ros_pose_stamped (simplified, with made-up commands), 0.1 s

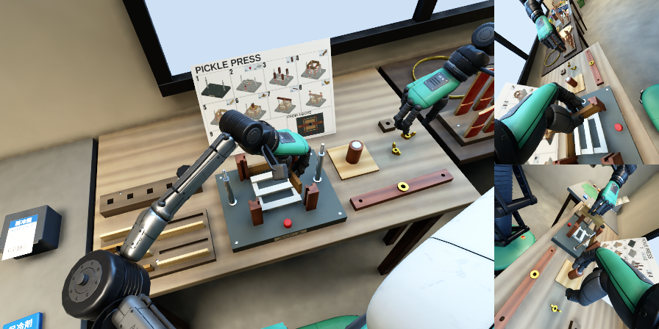R 494 -296 197, 0 0 -100, -4 100 0, 43, tips 15 18 125, 24 76 126, 6 76 126, -10 40 66, -22 39 60. L 448 41 200, -1 2 -100, -25 97 2, 4, tips 15 -37 124, 24 -56 126, 6 -57 125, -10 -43 56, -22 -42 51. Base. Camera 70 182 796, 59 -6 -81, -24 -97 -10
right_pose: {position: {x: 0.4944, y: -0.2960, z: 0.1967}, orientation: {x: 0.021, y: -1.000, z: -0.001, w: 0.001}}
right_gripper: {position: 0.0430}
right_thumb: {thumb_x: 0.0151, thumb_y: 0.0180, thumb_z: 0.1247}
right_index: {index_x: 0.0238, index_y: 0.0760, index_z: 0.1258}
right_middle: {middle_x: 0.0062, middle_y: 0.0759, middle_z: 0.1257}
right_ring: {ring_x: -0.0098, ring_y: 0.0399, ring_z: 0.0659}
right_little: {little_x: -0.0215, little_y: 0.0387, little_z: 0.0598}
left_pose: {position: {x: 0.4482, y: 0.0406, z: 0.2005}, orientation: {x: 0.124, y: -0.992, z: -0.008, w: 0.003}}
left_gripper: {position: 0.0039}
left_thumb: {thumb_x: 0.0148, thumb_y: -0.0371, thumb_z: 0.1242}
left_index: {index_x: 0.0241, index_y: -0.0556, index_z: 0.1256}
left_middle: {middle_x: 0.0061, middle_y: -0.0565, middle_z: 0.1253}
left_ring: {ring_x: -0.0101, ring_y: -0.0425, ring_z: 0.0558}
left_little: {little_x: -0.0221, little_y: -0.0423, little_z: 0.0508}
base: {forward: 0.0000, left: 0.0000, turn_left: 0.000}

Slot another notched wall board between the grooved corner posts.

right_pose: {position: {x: 0.4943, y: -0.2963, z: 0.1967}, orientation: {x: 0.021, y: -1.000, z: -0.001, w: 0.001}}
right_thumb: {thumb_x: 0.0152, thumb_y: 0.0180, thumb_z: 0.1247}
right_little: {little_x: -0.0211, little_y: 0.0392, little_z: 0.0595}
left_pose: {position: {x: 0.4786, y: -0.0002, z: 0.1911}, orientation: {x: 0.028, y: -1.000, z: -0.005, w: 0.000}}
left_gripper: {position: 0.0000}
left_thumb: {thumb_x: 0.0159, thumb_y: -0.0461, thumb_z: 0.1216}
left_index: {index_x: 0.0226, index_y: -0.0503, index_z: 0.1239}
left_middle: {middle_x: 0.0057, middle_y: -0.0515, middle_z: 0.1231}
left_ring: {ring_x: -0.0106, ring_y: -0.0420, ring_z: 0.0564}
left_little: {little_x: -0.0217, little_y: -0.0423, little_z: 0.0507}
base: {forward: -0.0001, left: 0.0000, turn_left: 0.000}
